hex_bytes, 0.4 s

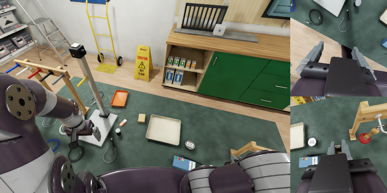R 463 714 205, 18 71 68, 97 0 -26, 21. L -266 584 258, 0 100 0, 100 0 4, 94. Base. Camera 900, 0 75 66, 100 0 0

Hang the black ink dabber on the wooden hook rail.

6C8C7B6A37E679782DFF7800800800800800800000800800800
